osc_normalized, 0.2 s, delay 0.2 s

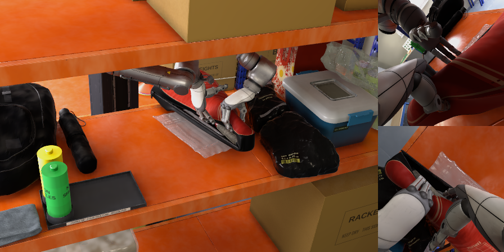R 659 -96 179, 16 92 -37, -6 -36 -93, 104, tips 9 -10 133, 26 130 127, 6 133 131, -13 129 126. L 737 -114 123, 15 -10 -98, 39 92 -3, 25, tips 12 -13 135, 25 -56 135, 6 -53 136, -12 -60 132. Base. Camera 1613 -1273 1064, -57 61 -55, 70 71 5

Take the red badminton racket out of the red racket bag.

[0.010, 0.046, -0.081, -0.051, 0.006, -0.005, -1.00, 0.000, 0.000, 0.000, 0.000, 0.000, 0.000, 0.000, 0.000, 0.000, 0.000, 0.000, 0.000, 0.000, 0.000, 0.000, 0.000, 0.000, 0.000, 0.71, -0.002, -0.012, -0.003, 0.000, 0.000, 0.000, 0.000, 0.000, 0.000, 0.000, 0.000, 0.000, 0.000, 0.000, 0.000]
